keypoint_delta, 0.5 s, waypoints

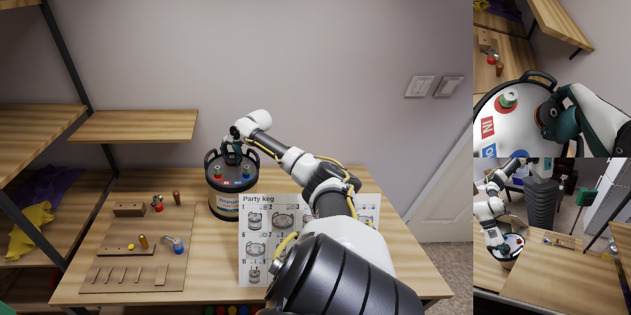R -17 558 699, 0 100 -1, -69 1 72, 52, tips 14 15 124, 24 82 126, 6 82 125, -10 41 57, -21 41 52. Base. Head -56 38. Camera 772, 0 62 78, 100 0 0

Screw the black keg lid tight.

R500500500442501495557501505t502509499i499495499m500495499r500503498l500500500 B500500500
